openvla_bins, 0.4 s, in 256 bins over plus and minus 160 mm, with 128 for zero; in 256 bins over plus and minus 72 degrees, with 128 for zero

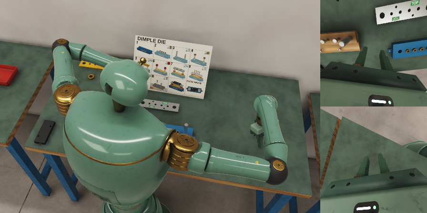R 450 163 1337, 15 82 56, -89 36 -28, 27. L -160 -46 1545, 1 61 79, 84 42 -33, 36. Base. Camera 1352, 0 -61 -79

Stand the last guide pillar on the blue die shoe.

128 128 128 128 128 128 62 73 108 146 128 126 126 84 128 128 128
